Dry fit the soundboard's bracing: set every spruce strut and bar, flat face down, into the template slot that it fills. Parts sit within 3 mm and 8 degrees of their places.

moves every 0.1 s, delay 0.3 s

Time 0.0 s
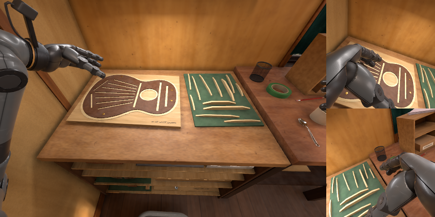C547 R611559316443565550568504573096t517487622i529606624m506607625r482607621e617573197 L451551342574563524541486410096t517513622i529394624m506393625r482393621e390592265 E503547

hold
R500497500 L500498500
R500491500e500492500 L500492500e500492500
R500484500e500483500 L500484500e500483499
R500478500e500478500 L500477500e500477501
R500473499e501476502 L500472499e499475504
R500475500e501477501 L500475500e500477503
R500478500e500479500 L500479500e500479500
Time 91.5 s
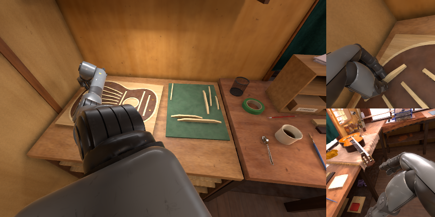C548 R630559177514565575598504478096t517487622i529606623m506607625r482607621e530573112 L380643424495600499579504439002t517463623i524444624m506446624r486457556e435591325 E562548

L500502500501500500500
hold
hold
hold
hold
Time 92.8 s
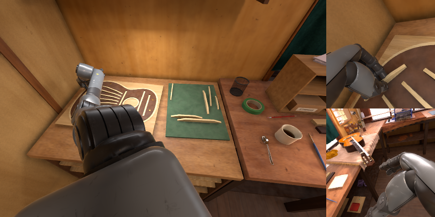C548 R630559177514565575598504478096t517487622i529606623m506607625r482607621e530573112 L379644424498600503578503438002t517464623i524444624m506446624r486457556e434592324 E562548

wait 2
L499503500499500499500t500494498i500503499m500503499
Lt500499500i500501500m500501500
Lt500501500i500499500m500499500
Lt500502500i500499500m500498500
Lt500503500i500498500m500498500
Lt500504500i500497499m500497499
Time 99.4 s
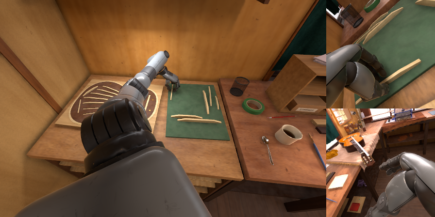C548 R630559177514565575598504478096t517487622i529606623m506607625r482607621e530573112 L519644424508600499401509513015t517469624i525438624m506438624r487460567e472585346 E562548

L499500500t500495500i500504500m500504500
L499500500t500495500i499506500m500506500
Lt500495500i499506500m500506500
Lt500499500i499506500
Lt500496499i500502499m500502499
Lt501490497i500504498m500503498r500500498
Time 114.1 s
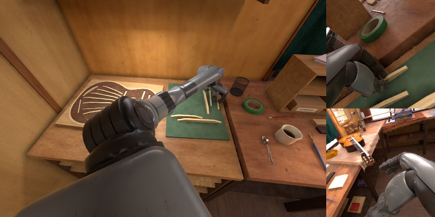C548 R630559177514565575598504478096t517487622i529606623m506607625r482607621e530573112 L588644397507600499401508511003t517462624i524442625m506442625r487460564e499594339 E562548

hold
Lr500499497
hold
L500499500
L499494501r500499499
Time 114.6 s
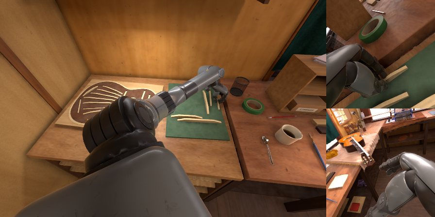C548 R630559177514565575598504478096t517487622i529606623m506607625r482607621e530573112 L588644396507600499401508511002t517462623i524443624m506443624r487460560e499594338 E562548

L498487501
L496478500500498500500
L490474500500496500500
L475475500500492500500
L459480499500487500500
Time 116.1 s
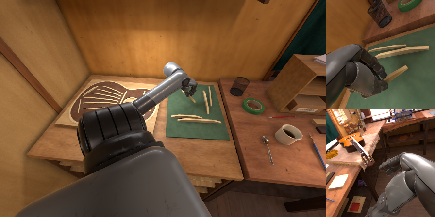C548 R630559177514565575598504478096t517487622i529606623m506607625r482607621e531573112 L537630395506600504417507445002t517462623i524443624m506443624r487458557e451607320 E562548

L446500499500471501500
R501500501 L446501498500470502500
L447501498500470502500
L448501498500470501500
L448501499500470501500
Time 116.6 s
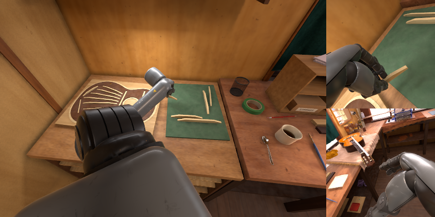C548 R630559177514565575598504478096t517487622i529606623m506607625r482607621e530573112 L507630395503600506457507410002t517462623i524443624m506443624r487458557e442612302 E562548

L448501499499470501500
L448501498499471501500
L449501498500471501500e502502495
L448501499500470501500e502502499
L447501499499470501500e504502502
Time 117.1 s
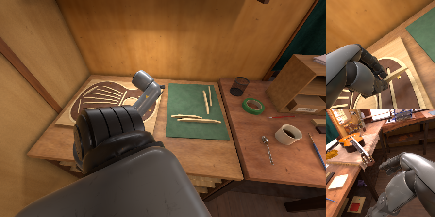C548 R630559177514565575598504478096t517487622i529606623m506607625r482607621e531572112 L478630394498600506512506401002t517462623i524443624m506443624r487458557e442615291 E562548

L447501499499471501500e505501505
L446501498500471501500e503500508
L445501498500470501500e502500511
L443501498499470501500e501498515
L441501499499471501500e499495518
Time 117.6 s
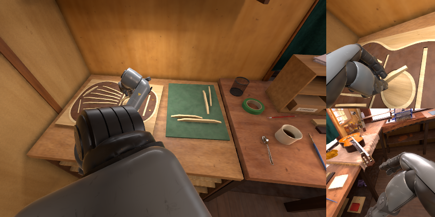C548 R630559177514565575598504478096t517487622i529606623m506607625r482607621e531572112 L450630394496600503561505421002t517462623i524443624m506443624r487458557e444616290 E562548

L439501499500471501500e497493519
L436501498500471501500e494491522
L435501498499472500500e492487524
L433501498499473500500e489483526
R499500500 L435501498500475501500
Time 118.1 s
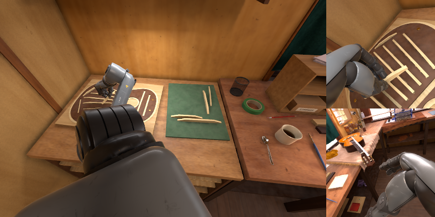C548 R630559177514565575598504478096t517487622i529606623m506607625r482607621e531572112 L419630393495600500593505464002t517462623i524443624m506443624r487458557e443614298 E562548

L441503498500480501500
L450506498500484501500
L462513498500488501500
L475518499500493500500
L487518499500496500500
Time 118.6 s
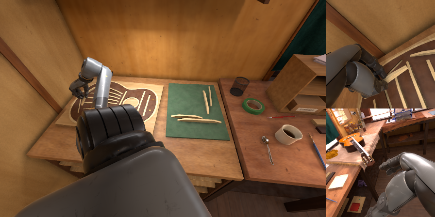C548 R630559177514565575598504478096t517487622i529606623m506607625r482607621e531573112 L385631392497600496599504510002t517462623i524443624m506443624r487458557e438605311 E562548

L496514500
L500509500
R500500499
hold
hold
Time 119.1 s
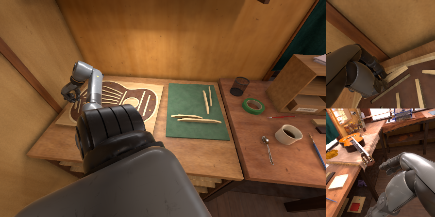C548 R630559177514565575598504478096t517487622i529606623m506607625r482607621e531573112 L373638392497600496597504524002t517462623i524443624m506443624r487458557e437600317 E562548

R501500501 L502503496500500499500
R501500501 L505506494500501497500
L504507495
L502506498499500499500
L499507499499498499500
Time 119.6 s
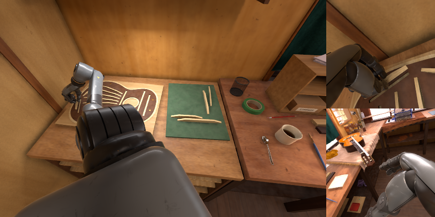C548 R630559177514565575598504478096t517487622i529606623m506607625r482607621e531573112 L374639391498600496597503524002t517462623i524443624m506443624r487458557e437601316 E562548

L498506500500497500500
hold
L500501500500499500500
hold
hold
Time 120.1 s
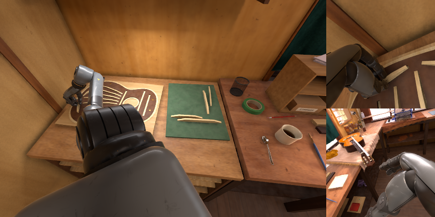C548 R630559177514565575598504478096t517487622i529606623m506607625r482607621e531573112 L375643390500600495597501525002t517462623i524443624m506443624r487458557e438601316 E562548

hold
hold
hold
L500500501
hold
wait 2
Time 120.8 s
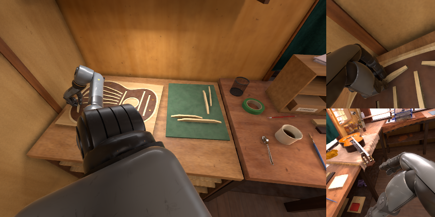C548 R630559177514565575598504478096t517487622i529606623m506607625r482607621e531572112 L375643390500600495597501526002t517462623i524443624m506443624r487458557e438601316 E562548

L500501499502502501500
L499502498504503502500
L499502498504502501500
R499500499 L501501500
hold
R500500500
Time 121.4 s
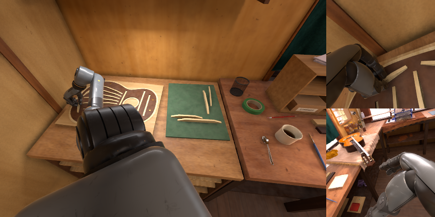C548 R630559177514565575598504478096t517487622i529606623m506607625r482607621e531572112 L374644390499600498597502524002t517462623i524443624m506443624r487458557e438603314 E562548

R501500501 L500500500
hold
R500500500 Lt501490497i500506498m500504499r500499500
Lt500497499i500502499m500501499
L500500500500500499500t500501500i500499500m500499500r500501500
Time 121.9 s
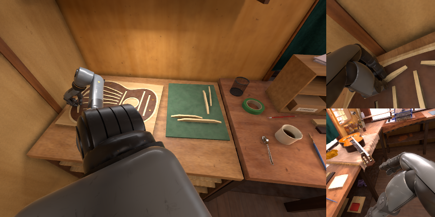C548 R630559177514565575598504478096t517487622i529606623m506607625r482607621e531573112 L374644390499600500597501523002t517462623i524443624m506443624r487458557e438604313 E562548

Lt500501500i500499500r500501500
Lt500502500i500498500m500498500
Lt500502500i500498500m500498500
Lt500506500i500496500m500496500r500500502
Lt500506500r500501505
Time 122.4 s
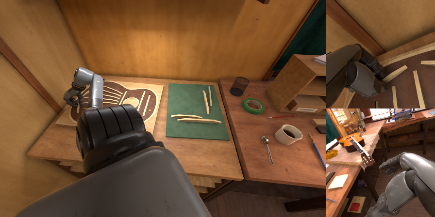C548 R630559177514565575598504478096t517487622i529606623m506607625r482607621e531573112 L374644390500600500597500523005t517463624i525441625m506442625r487458557e438603313 E562548

Lt500506500i500498500r500501505
L499500500t500504500r500501506
Lr500500505
L500497500r500500504
L500490500t500499500
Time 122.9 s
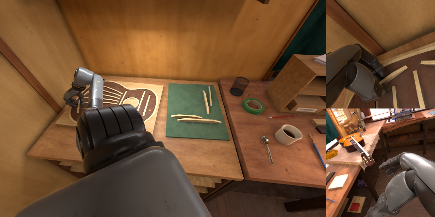C548 R630559177514565575598504478096t517487622i529606623m506607625r482607621e531573112 L374644390500600500597500523015t517470623i525437625m506438625r487459562e438603313 E562548

L503482500500501500500t500498500
L508475501501503500500
L519476501500506500500
L534481503499511500500e503510487
L549488505499516500500e507514483
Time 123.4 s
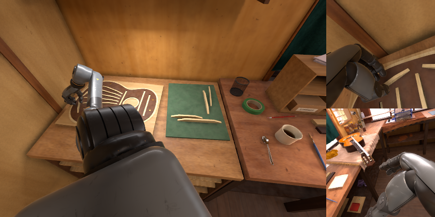C548 R630559177514565575598504478096t517487622i529606623m506607625r482607621e531573112 L375639390500600500598500522016t517470623i525437625m506438625r487460566e437603313 E562548

L559495507499521500500
L563499507499525500500
L565501507499527500500
L561501506500527500500e508511480
L559501506500528499500e504508482
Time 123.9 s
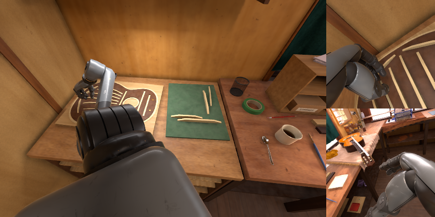C548 R630559177514565574598504478096t517487622i529606623m506607625r482607621e531573112 L398631392498600500600502493015t517469623i525437625m506438625r487460566e440609306 E562548

L557502506499529499500e503506485
L555502506499529500500e502504488
L553501505499528500500e500502489
L552501505500529500500e499501491
L550502505500529499500e498500494
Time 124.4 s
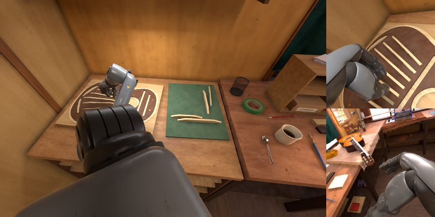C548 R630559177514565575598504478096t517487622i529606623m506607625r482607621e531573112 L430631395497600501583503445015t517469623i525437625m506438625r487460566e444615296 E562548

L550501505500529499500e496499497
L549501506500528500500e496497500
L548501506500529500500e496497503
R500500500 L548501506500529500500e496497506
L548501505500529499500e496496509
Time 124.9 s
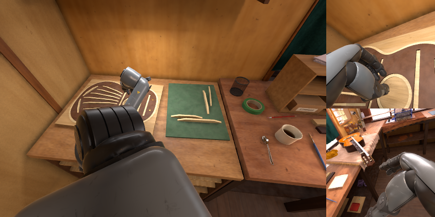C548 R630559177514565575598504478096t517487622i529606623m506607625r482607621e531573112 L458631397497600503544504410015t517469623i525437625m506438625r487460566e444615292 E562548

L547501505500529499500e496495511
L547501505500529499500e497495514
L548501505500529499500e498494518
L548501506501528499500
L548501506501528499500
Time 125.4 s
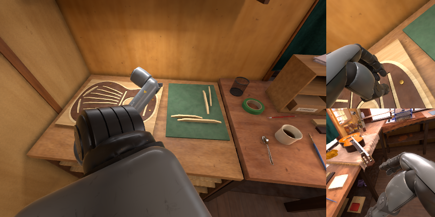C548 R630559177514565575598504478096t517487622i529606623m506607625r482607621e530573112 L483631400499600505492505400015t517469623i525437625m506438625r487460566e442613296 E562548

L549502505500529499500
L550501506500529499500
L550501506500528499500
L552501506500528499500
L553502506500529499500
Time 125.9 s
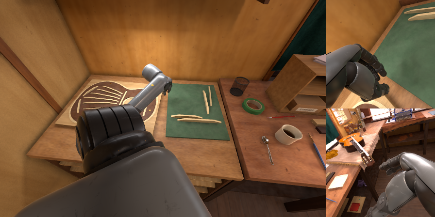C548 R630559177514565575598504478096t517487622i529606623m506607625r482607621e531573112 L510631402502600506442506419015t517469623i525437625m506438625r487460566e442610308 E562548

L555501507500529499500
L558501507500528499500
L560501508500527499500
L562501508500527499500e555484531
L561501507500525499500e561483526
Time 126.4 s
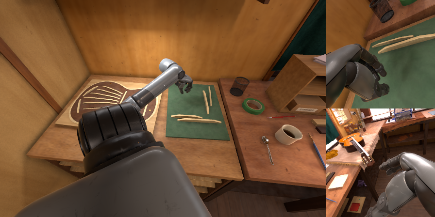C548 R630559177514565575598504478096t517487622i529606623m506607625r482607621e531573112 L538631405506600504409507459015t517469623i525437625m506438625r487460566e453603326 E562548

L558501506500521499500
R500500500 L549504506501517499500
L540507505501513499500
L528511503500509499500
L516513502500506500500
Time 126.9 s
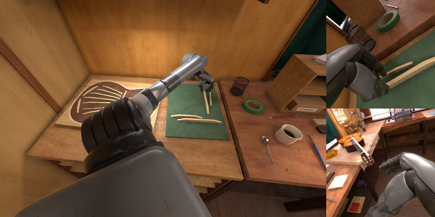C548 R630559177514565574597504478096t517487622i529606623m506607625r482607621e530573112 L570632408508600501400508503015t517469623i525437625m506438625r487460566e482594342 E562548

L507511501501503500500
hold
hold
hold
hold
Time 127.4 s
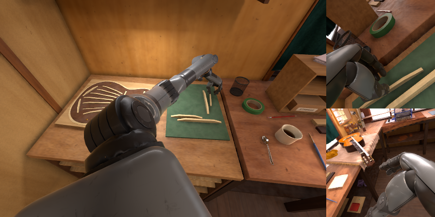C548 R630559177514565575598504478096t517487622i529606623m506607625r482607621e530573112 L581637409509600500402509516015t517469623i525437625m506438625r487460566e502585344 E562548

L499504499498500501500
L497507497497500502500
L497508497
L499509499
L500512500
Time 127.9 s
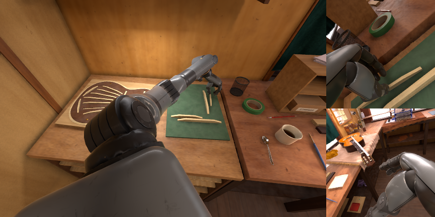C548 R630559177514565575598504478096t517487622i529606623m506607625r482607621e531573112 L581638408508600499402508516015t517469623i525437625m506438625r487460566e502585344 E562548

L500513500500501500500
L500508500
L501503500
hold
hold
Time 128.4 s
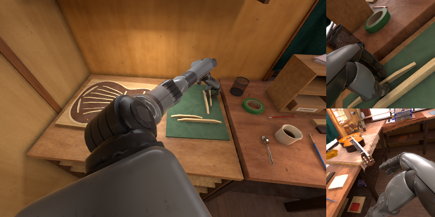C548 R630559177514565575598504478096t517487622i529606623m506607625r482607621e531573112 L580643408508600498402508516015t517469623i525437625m506438625r487460566e505584343 E562548

L498500500
hold
Lt500496500i500505500m500505500
hold
Lt500496500i500505500m500505500
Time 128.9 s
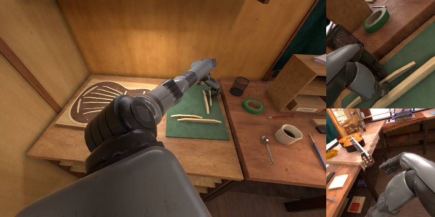C548 R630559177514565575598504478096t517487622i529606623m506607625r482607621e531573112 L580644408508600498402508517015t517469623i525437625m506438625r487460566e505584343 E562548

Lt500496500i499506500m500505500
Lt500496500m500505500
Lt500500499i500504500m500501500
Lt501495498i500502498m500502498
Lt501489496i500504497m500504497r500500497
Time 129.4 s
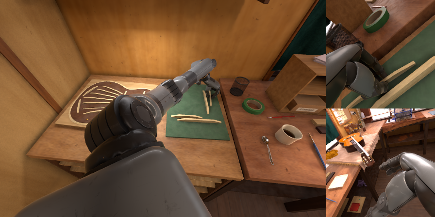C548 R630559177514565575598504478096t517487622i529606623m506607625r482607621e531573112 L580644408508600498402508517005t517465624i524444625m506444625r487460566e505584343 E562548

Lt502486496i500505498m500505497
Li500506498r500500497
Lr500500497
L499499500t501489496r500500497
Lr500500497
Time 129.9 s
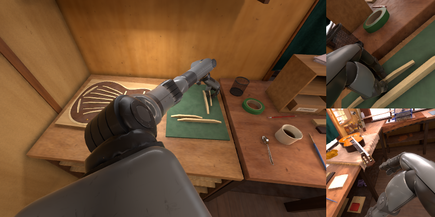C548 R630559177514565575598504478096t517487622i529606623m506607625r482607621e531573112 L580644408508600498402508517002t517463623i524444625m506445624r487460564e505584343 E562548

hold
Lr500499497
hold
L501500500
Lr500499498
L500497500
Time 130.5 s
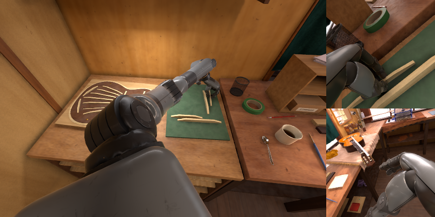C548 R630559177514565575598504478096t517487622i529606623m506607625r482607621e531573112 L580644408508600498402508517002t517463623i524444625m506445624r487459559e505585343 E562548

L500492500
L498484500500499500500
L493476499500498500500
L483474498500496500500
L468477496500493500500
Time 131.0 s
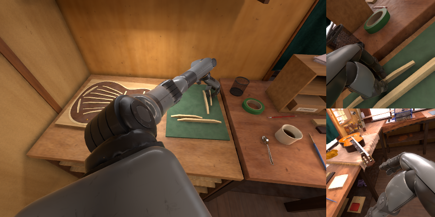C548 R630559177514565575598504478096t517487622i529606623m506607625r482607621e530573112 L580643408508600498402508517002t517463623i524444625m506445624r487458556e504585343 E562548

L453484494500489500500
L441491492500486499500
L435496491500484499500
L433499490500482500500
L434500490499480500500
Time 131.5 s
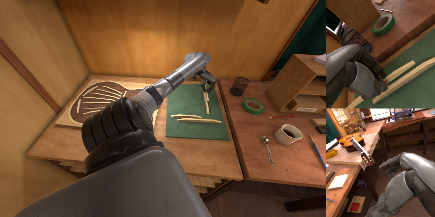C548 R630559177514565575598504478096t517487622i529606623m506607625r482607621e530573112 L567631406507600500400507506002t517463623i524444625m506445624r486458556e483593342 E562548

L435500490499479500500
L435500491500479501500
L433500491500478501500
L434500491500477501500e467507455
L434500491500476501500
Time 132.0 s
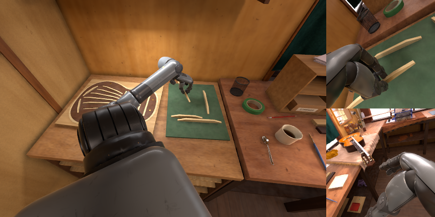C548 R630559177514565575598504478096t517487622i529606623m506607625r482607621e531573112 L536630402508600502403508476002t517463623i524444625m506445624r486458556e449600328 E562548

L433500490500475501500
L433500490500475501500
L433500491500476501500
L434500491500477501500
L434500490499477501500
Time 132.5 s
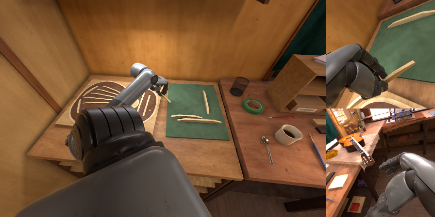C548 R630559177514565575598504478096t517487622i529606623m506607625r482607621e530573112 L497630397505600505425507435002t517463623i524444625m506445624r486458556e431603303 E562548

L435500490499477501500
L434501490500478501500
L434501491500480501500
L434500491500481501500
L435500491500482501500
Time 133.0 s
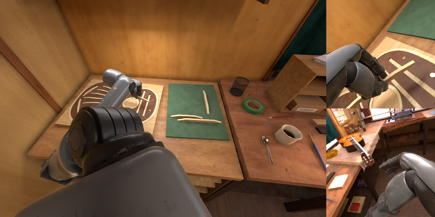C548 R630559177514565575598504478096t517487622i529606623m506607625r482607621e531573112 L461630392502600506460506409002t517463623i524444625m506445624r486458556e425603283 E562548

L439502491500485501500
L446504492499488501500
L457509493500491501500
L470516496500493501500
L482519497500496501500
